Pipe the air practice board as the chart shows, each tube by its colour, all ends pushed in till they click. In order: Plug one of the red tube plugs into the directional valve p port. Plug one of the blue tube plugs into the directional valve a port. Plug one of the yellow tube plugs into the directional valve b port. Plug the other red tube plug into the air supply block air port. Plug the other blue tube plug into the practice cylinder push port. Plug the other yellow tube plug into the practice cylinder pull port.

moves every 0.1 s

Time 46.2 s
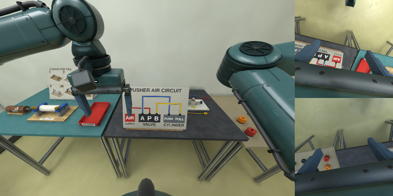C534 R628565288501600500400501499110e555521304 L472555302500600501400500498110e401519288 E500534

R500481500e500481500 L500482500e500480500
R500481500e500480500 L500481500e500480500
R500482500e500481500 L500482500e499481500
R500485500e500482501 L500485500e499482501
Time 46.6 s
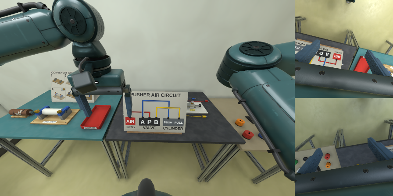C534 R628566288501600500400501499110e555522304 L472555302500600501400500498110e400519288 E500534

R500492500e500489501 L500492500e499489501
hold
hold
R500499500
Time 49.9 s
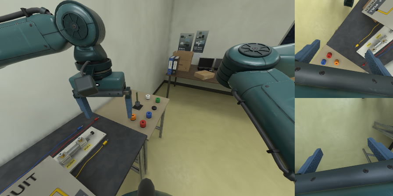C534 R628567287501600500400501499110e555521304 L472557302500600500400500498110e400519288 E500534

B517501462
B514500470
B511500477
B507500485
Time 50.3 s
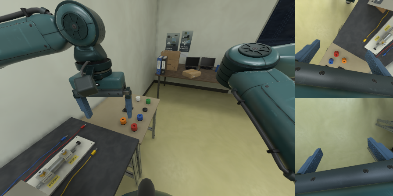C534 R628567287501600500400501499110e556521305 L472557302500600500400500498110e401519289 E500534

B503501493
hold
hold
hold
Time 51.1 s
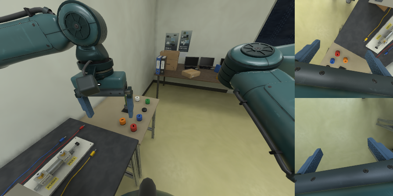C534 R630567284501600500400501502110e557521303 L474557303500600501400500501110e402519291 E501534

E588510
E616513
E633515
E636516
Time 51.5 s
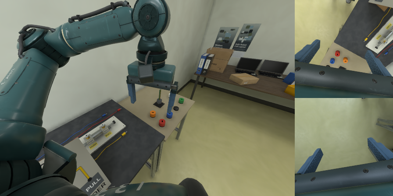C537 R642566235501600500407501537110e581520278 L503556307501600500407500536110e431518322 E522537

E624515
E598512
E562507
hold
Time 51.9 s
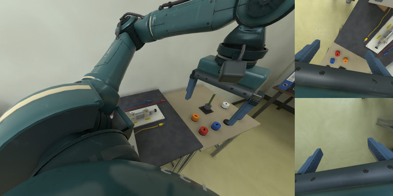C540 R629564165500600499437501578110e597519233 L543554296501600500437500577110e487516344 E551540

hold
hold
hold
hold
hold
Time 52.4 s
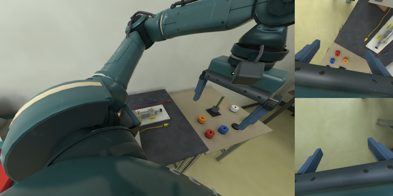C541 R624564156500600499442501582110e597518226 L548554293501600500442500582110e496516344 E555541

L517503507499502494460
L535507516498503487460
L548509528499505481460
L556509538502507477460e491519509
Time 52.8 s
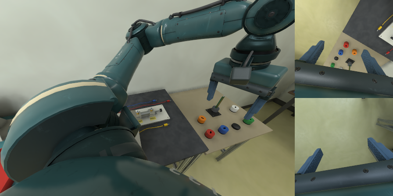C541 R624564156500600499442501582110e597518226 L563557302521598498448513585087e495521347 E555541

L557508546506507475460e490518508
L553507551510507476460e489518508
L547507557514508478461e488517507
L542506562518509479500
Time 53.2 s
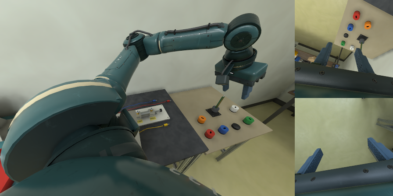C541 R624564156500600499442501582110e597518226 L585560325552585509463513592051e490528350 E555541

L535506567523509481500
L529506570527510483500
L521505571531511486500e482513505
L514506572536512489500
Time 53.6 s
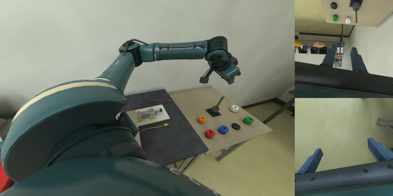C541 R624564156500600499442501582110e597518226 L596562355572563530478480595034e484536352 E555541

L506509572542513494500
L499513570546515498500
L492516563548517503500
L486521554549518508500e481511502
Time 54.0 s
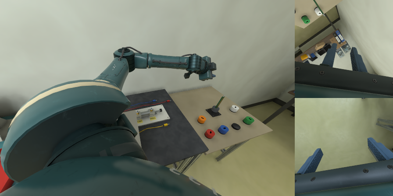C541 R624564156500600499442501582110e597519226 L595568383581537546498423564034e477542353 E555541

L481527543548519513500
L477533535547520517500
L473540527545521520500
L469546521543522522500
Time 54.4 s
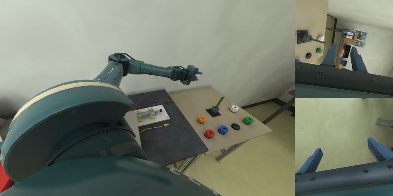C541 R624565156500600499442501582110e597519226 L584584397586529542533406496034e469547353 E555541

L463552516541523525500
L460555511538523526500
L457556508534523526500
L453556506530523527500
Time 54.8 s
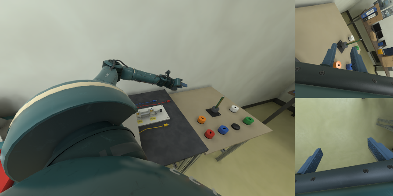C541 R624565156500600499442501582110e597519226 L569605401585540533552437442034e460553352 E555541

L451552505526523526500
L449551504524523525500
L451545502520521522500
L457535501515518519500
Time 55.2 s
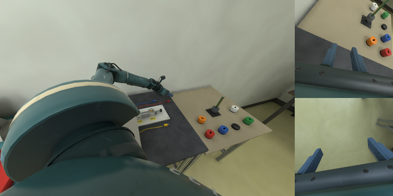C541 R624565156500600499442501582110e597519226 L547626403576561524542483411034e454556350 E555541

L466526500511514515500
L475519500507510511500
L486511500503506506500
hold
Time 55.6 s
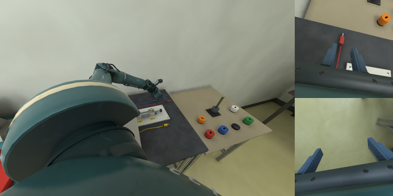C541 R624565156500600499442501582110e597519226 L536635403568571519528500404034e452556350 E555541

L500500500500500500500
L501500500
hold
L502501501500500500494
L509504503
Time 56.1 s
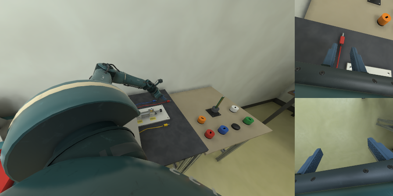C541 R624565156500600499442501582110e597519226 L536635403568571520528500404033e452556350 E555541

L516510506
L521517508
L520522508
L515521505
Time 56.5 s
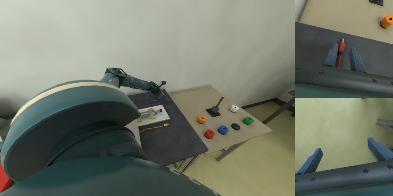C541 R624565156500600499442501582110e597519226 L543641406568571519528500404028e462563350 E555541

L508517503
L503511501
L501507501
hold
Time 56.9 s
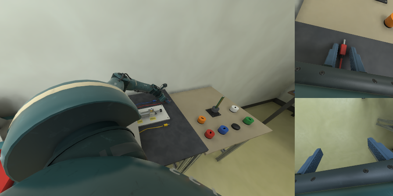C541 R624565156500600499442501582110e597519226 L546647407568571519528500404028e467568350 E555541

L500501500
hold
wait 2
L500500500500500500472
hold
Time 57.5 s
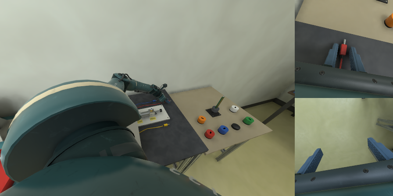C541 R624565156500600499442501582110e597519226 L546648407568571520528500404025e467568349 E555541

hold
hold
hold
hold
L500498500
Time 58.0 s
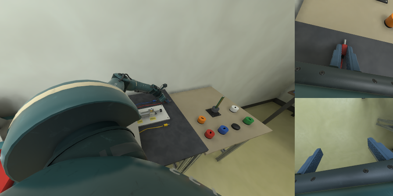C541 R624565156500600499442501582110e597519226 L546648407568571520528500404013e467568349 E555541

L497488498500500502500
L491476495499501505500
L480469489497504512500
L469468482495507520500e479460504
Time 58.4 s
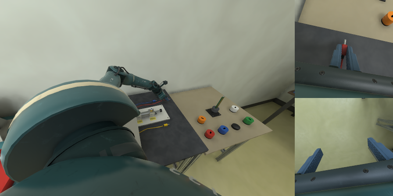C541 R624565156500600499442501582110e597519226 L542639404562577517526501403013e462557352 E555541

L458470478494507523500e472465499
L450474475495506524500
L446478472496506522500
L446481471496505521500
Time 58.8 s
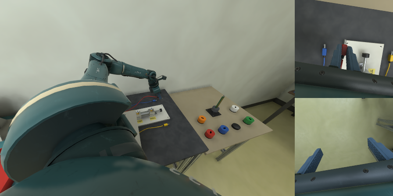C541 R624564156500600499442501582110e597518226 L522627394535594507516501401013e448545350 E555541

L446485471497505519500
L446486471497506519500
L445488470497506519500
L445490470498505519500
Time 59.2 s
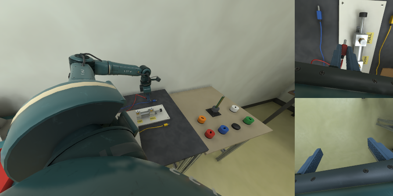C541 R624564156500600499442501582110e597518226 L499621381509600501509500400013e433545343 E555541

L443492469499505519500
L443492469499505519500
L444494470499505519500e474507478
L443496470499506520500e477509478
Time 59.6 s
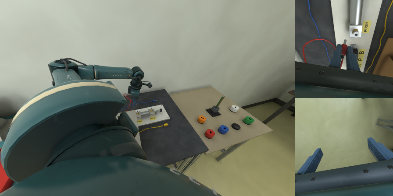C541 R624564156500600499442501582110e597518226 L476618368482598501502501400013e420548334 E555541

L443497469499506523500
L443499469500507525500
L449501473501507525500
L457503477502507525500
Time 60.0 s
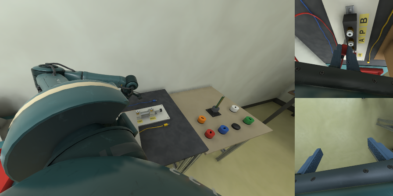C541 R624564156500600499442501582110e597518226 L452618355450587505492501400013e413548326 E555541

L471505485502506522500
L484506492501505517500
L493505496501502510500e514496515
L497502498500501504500
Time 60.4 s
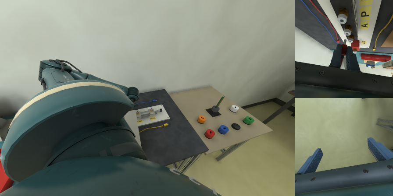C541 R624564156500600499442501582110e597518226 L444620350431571511485500401013e417545331 E555541

hold
L500500500500500500500
hold
hold
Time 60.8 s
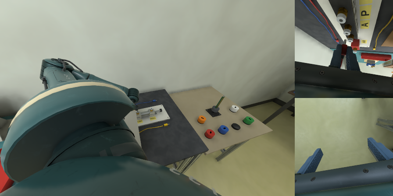C541 R624564156500600499442501582110e597519226 L444621350430571511485500401013e418545331 E555541

hold
hold
hold
hold
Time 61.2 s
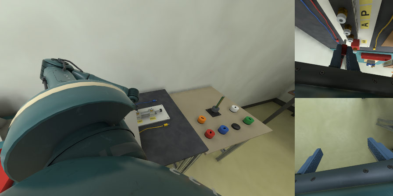C541 R624564156500600499442501582110e597519226 L444621350430571511485500401013e418545331 E555541

L500507500
L500513499
L500512499
L500507500
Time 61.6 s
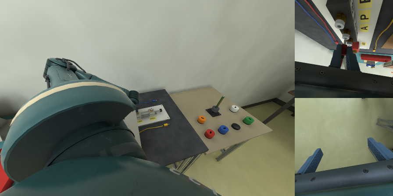C541 R624564156500600499442501582110e597519226 L444625350430571511485500401013e420545333 E555541

L500504500
L500504500
L500505500
L500506500
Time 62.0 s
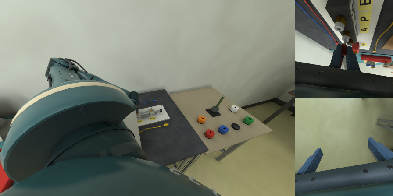C540 R624565156500600499442501582110e597519226 L444625350429570511485501401013e421545335 E555541

L500507500
hold
hold
L499502500
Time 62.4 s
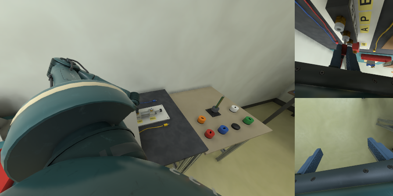C540 R624565156500600499442501582110e597519227 L444625350429569511485501401013e421546335 E555541

L499498500
hold
L500498500
L500500500
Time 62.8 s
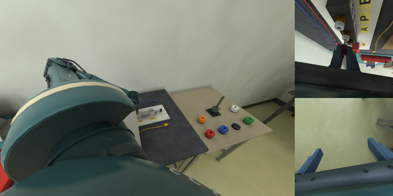C541 R624564156500600499442501582110e597519226 L444625350430571511485500401013e420545333 E555541

L500502500
L500504500
L500504500
L500505500
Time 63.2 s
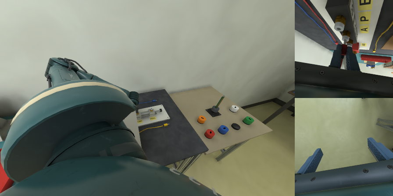C540 R624564156500600499442501582110e597519226 L443625350430570511485500401013e421545334 E555541

L500507500
hold
hold
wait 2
L499506500
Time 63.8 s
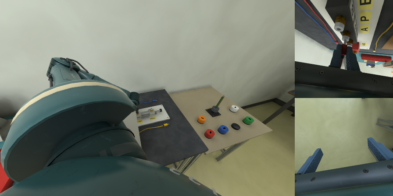C540 R624565156500600499442501582110e597519227 L444625350429569511485501401013e421545335 E555541

L499505500
L499504500
L500503501
hold
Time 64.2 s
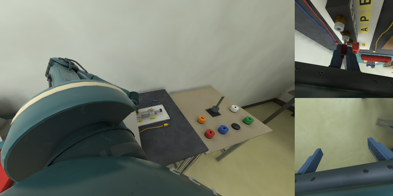C541 R624564156500600499442501582110e597519226 L444625350429570511485500401013e421545334 E555541

L501503500
hold
L502503499
hold
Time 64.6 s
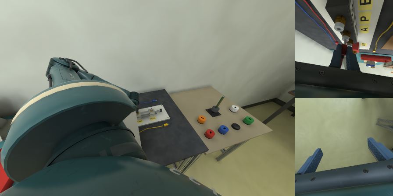C541 R624564156500600499442501582110e597519226 L444625350429570511485501401013e421545334 E555541

L501502498
hold
L500503499
L499503499
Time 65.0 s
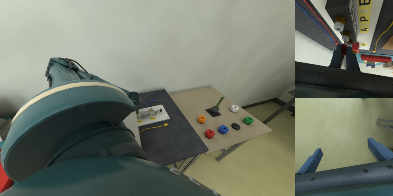C541 R624564156500600499442501582110e597519226 L444625350430570512485501401013e421545334 E555541

L499502500
hold
L498503501
L498503502
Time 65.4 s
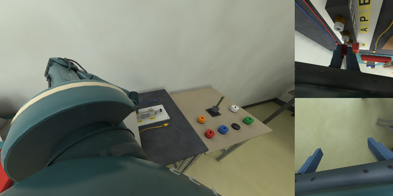C540 R624564156500600499442501582110e597519226 L443625350430571511485500401013e420545334 E555541

L499503502
L499503503
L500503503
L500503504
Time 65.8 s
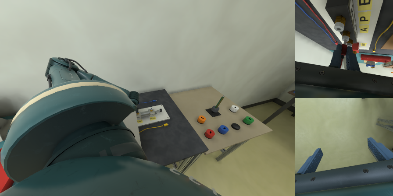C540 R624565156500600499442501582110e597519226 L444625350430570510485500401013e421545334 E555541

L501503503
L502503502
hold
L503502501
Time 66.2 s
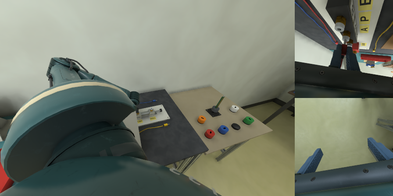C540 R624564156500600499442501582110e597519226 L444625350429570510485500401013e421545335 E555541

L503503500
L503503499
L502503498
L502502497
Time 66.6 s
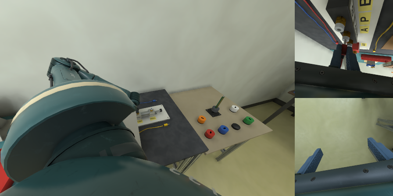C541 R624564156500600499442501582110e597519226 L444625350429570512485501401013e422545335 E555541

L501502497
L499503497
L498502497
L496502497
